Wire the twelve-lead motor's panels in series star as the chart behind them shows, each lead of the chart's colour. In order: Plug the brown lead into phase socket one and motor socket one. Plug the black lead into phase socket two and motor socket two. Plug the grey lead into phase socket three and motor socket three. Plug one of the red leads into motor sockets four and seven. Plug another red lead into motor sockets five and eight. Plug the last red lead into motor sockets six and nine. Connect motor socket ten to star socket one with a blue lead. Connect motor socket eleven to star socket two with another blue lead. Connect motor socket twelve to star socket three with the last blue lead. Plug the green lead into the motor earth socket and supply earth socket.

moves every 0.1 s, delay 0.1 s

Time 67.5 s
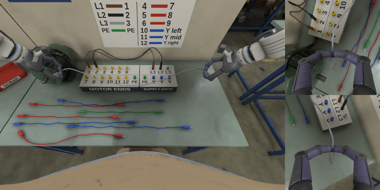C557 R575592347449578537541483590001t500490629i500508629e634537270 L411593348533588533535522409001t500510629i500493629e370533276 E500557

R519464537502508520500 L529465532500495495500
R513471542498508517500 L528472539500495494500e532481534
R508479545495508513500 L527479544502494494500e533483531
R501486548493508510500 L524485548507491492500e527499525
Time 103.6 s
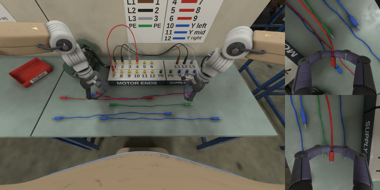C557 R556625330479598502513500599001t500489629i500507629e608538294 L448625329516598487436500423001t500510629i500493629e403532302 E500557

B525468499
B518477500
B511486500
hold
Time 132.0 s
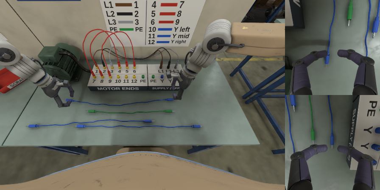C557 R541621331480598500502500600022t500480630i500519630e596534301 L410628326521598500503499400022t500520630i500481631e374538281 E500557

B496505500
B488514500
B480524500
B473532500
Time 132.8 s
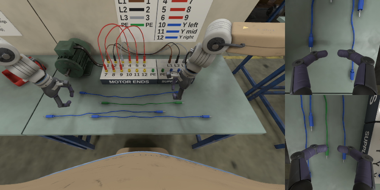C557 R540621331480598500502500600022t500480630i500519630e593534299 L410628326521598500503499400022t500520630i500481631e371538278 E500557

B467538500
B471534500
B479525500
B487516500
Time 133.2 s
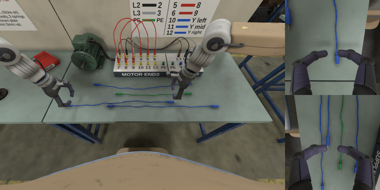C557 R541621331480598500502500600022t500480630i500519630e596534301 L410628327521598500503500400022t500520630i500481631e374538281 E500557

hold
hold
hold
hold
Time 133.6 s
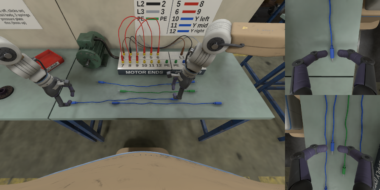C557 R541622331480598500502500600022t500480630i500519630e596534301 L410628327521598500503499400022t500520630i500481631e375538281 E500557

hold
hold
hold
hold
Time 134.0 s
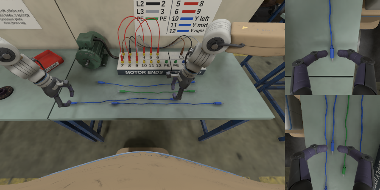C557 R541621331480598500502500600022t500480630i500519630e596534301 L410628326521598500503500400022t500520630i500481631e374538281 E500557

R502510499500500495500 L502503500500500505500
R502522499500500490500 L502509500500500511500
R501529500500500487500 L503514501500500513500
R501530500501500487500 L503516500500500513500
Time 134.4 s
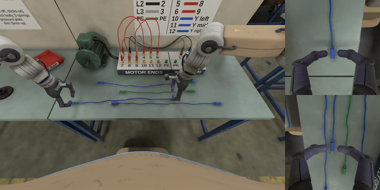C557 R541628331489599500502501600022t500480630i500519630e587538304 L410631327512599500503500400022t500520630i500481631e378539285 E500557

R501526499501499490500 L502517499500500510500
R501522498501499494500t500504500i500495500 L502516499500500507500t500496500i500505500
R502515498500500497500 L501512499
R501509499t500504500i500495500 L501508499t500496500i500505500
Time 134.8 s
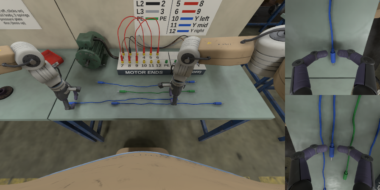C557 R542638331501600500501500600018t500482630i500517630e579543304 L410638327499600500503500400018t500518630i500483631e383542289 E500557

R501504499t500503500i500495500 L501504499500500501500t500497500i500505500
Rt500503500i500495500 Lt500497500i500505500
Rt500503500i500495500 Lt500497500i500505500
Rt500504500i500495500 Lt500497500i500505500
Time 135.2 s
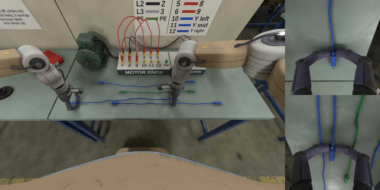C557 R542640331502600500502500600008t500486630i500511631e578544305 L410640327498600500503500400008t500514630i500489630e384543290 E500557

Rt500504500i500498500 Lt500499500i500501500
R501499499t500504497i500492495 L501498499t500496497i500507495
R501494499t500510493i500484489 L501493498500500499500t500491494i500515490
R501487499501500502500t500514491i500478484 L501486499500500498500t500487491i500520485
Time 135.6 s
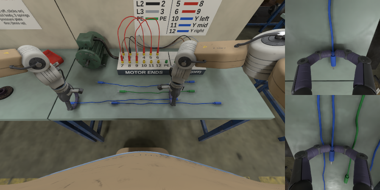C557 R542640331502600500502500600004t500489629i500509630e579543305 L410640327498600500503500400004t500512629i500491630e383543290 E500557

R501478499501500506500t500510494i500483490 L500477499501500495500i500520486
R502471498500500510500t500506497i500489494e527484497 L500470499501500491500t500487492
R502468498499500514500e534485494 L500468498500500486500t500490495i500515491
R502471499499500516500e536489491 L500471499500500484500t500492496i500512494
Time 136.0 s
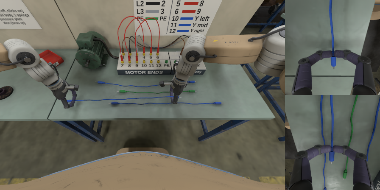C557 R541631331492600500502500600002t500489629i500508630e589538303 L410631327508600501503500400001t500511629i500493629e377538284 E500557

R502482499500500511500t500508495i500486492 L500481499501500489500t500491495i500514492
Rt500510494i500484490 Lt500489493i500517489
R501499499500500501500t500509495i500485491 L500498499500500499500t500489494i500516490
Rt500506497i500490495 Lt500492496i500512493
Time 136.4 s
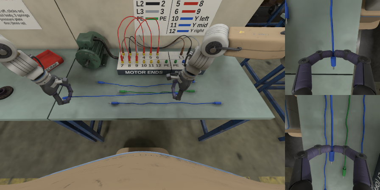C557 R541625331480598501502500600002t500489629i500508630e596536301 L410625327521598501503500400002t500511629i500493629e374537281 E500557

L501499499t500494497i500510495
Ri500489494
Rt500507496 Lt500493496
hold
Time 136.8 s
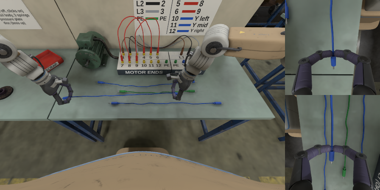C557 R541625331480598501502500600002t500489630i500508631e596536301 L410625327521598501503500400002t500511630i500493630e374537281 E500557

L500499498
R501499498
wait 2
L501498499
hold
B501497500
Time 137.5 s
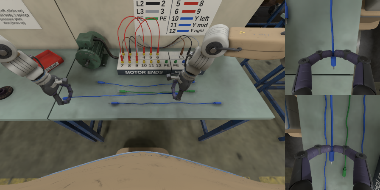C557 R541625331480598501502500600002t500489630i500508631e596536301 L410625327521598501503500400002t500511630i500492630e374537280 E500557

B503489500
B506476500
B510463501
B513453501
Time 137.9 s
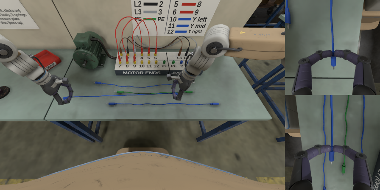C557 R543625331480598501502500600002t500489630i500508631e598536301 L411625327521598501503500400002t500511630i500492630e376537281 E500557

B515446501
B516440500
B516437500
B517436500
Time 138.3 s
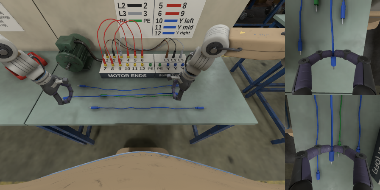C557 R542625331480598501502500600002t500489630i500508631e597536301 L411625327521598501503500400002t500511630i500492630e375537281 E500557

B516441501
B515446501
B512454500
B509466500
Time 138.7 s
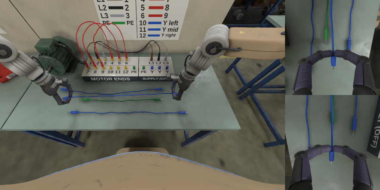C557 R541625331479598500502500600002t500489630i500508631e595536300 L410625327521598501503500400002t500511630i500492630e373537280 E500557

B506478500
hold
hold
hold
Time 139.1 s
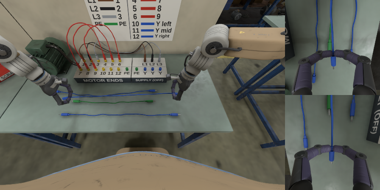C557 R541625331480598501502500600002t500489630i500508631e596536301 L410625327521598501503500400002t500511630i500492630e373537280 E500557

hold
hold
R502488504501500502500 L504487498504498498500
R502476508501499503500 L506477497508495496500
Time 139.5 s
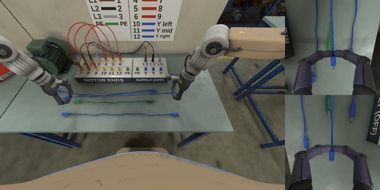C557 R541623332479598501502499600002t500489630i500508631e597536300 L410623327522598503504502400002t500511630i500492630e373537279 E500557

R503471511501498505500 L507472498513491493500t500492496i500512493
R503473512502498508500 L509473502516489490500t500492495i500513492
R503476513502499509500 L510475505518487488500t500490494i500515491
R504479513502499510500 L510477507519486486500t500489493i500517489
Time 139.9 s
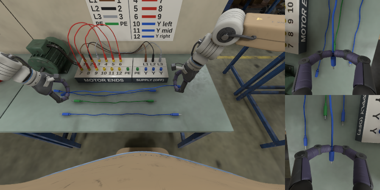C557 R542613337470595503500497600002t500489630i500508631e601531299 L414613328532591527520521404002t500511630i500493630e364536264 E500557

R504481513502499510500 L509479508519485485500t500487492i500519487
R504482512501500510500 L509480509518484485500t500486491i500521486
R504482512501501511500 L510481511517484484500t500486490i500521484
R504484512500501511500 L510482512516483484500
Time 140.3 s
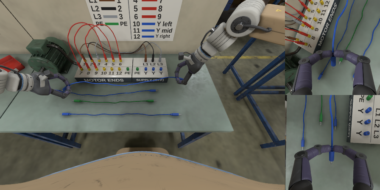C557 R543605343456590504500495600002t500489630i500508631e606531297 L418604334540572556547537420001t500510630i500493630e359538250 E500557

R504485512500502511500 L510483512515482484500
R503485512500502512500 L510483513514482484500
R504485512499503512500 L510483514513481484500
R504485513499504512500 L511483515511480484500
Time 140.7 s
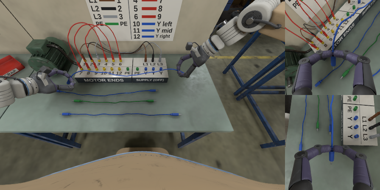C557 R544599349442581505504496600002t500489630i500508631e609532295 L422597340536550579574536443000t500510629i500493630e359540248 E500557

R504485514498505512500 L511484517510478484500
R503486515498506512500 L512484518509478486500
R502485517497508513500 L512484520507476487500e518526543
R502486517496509512500 L513484522505476488500e525529548
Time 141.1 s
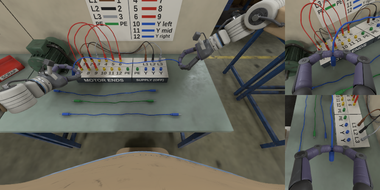C557 R545593356429570509513501599002t500489630i500508631e609534295 L426590348517535592594523474000t500510629i500493630e363548260 E500557

R502488516496508510500 L512487521503479491500e531530548
R501489516496508509500 L511489521501481493500e537529548
R500490516496508509500 L510490522499481495500e547523553
R497491523494511510500 L515491531496481496500e554516553
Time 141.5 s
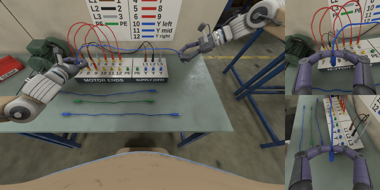C557 R545588363421560513524510597002t500489630i500508631e606536296 L429586357494533594599511502000t500510629i500493630e377559278 E500557

R493491532491514511500 L520492542493481498500e560520545
R486495531490515510500i500488493 L519495543492485499500
R480498526491515508500t500509495i500486491 L514501536491491500500
R476502520493515506500t500511493i500483489e478512506 L509505530491496501500
